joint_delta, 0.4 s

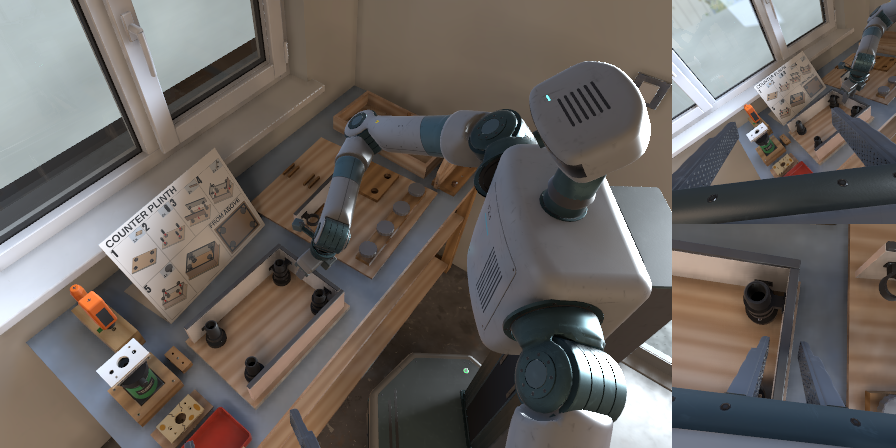R joints 50 43 -85 124 -146 98 118, 490 -242 83, 29 -23 -93, -62 -78 0, 40. L joints 27 58 16 122 -69 81 -31, 506 322 546, 44 -80 -41, -90 -38 -21, 128. Torso joints 834. Base. Camera 383 482 1205, 2 -62 -78, -100 -4 0

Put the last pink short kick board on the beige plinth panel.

R565556529535617571658500 L502501499500500500501500 B500500500
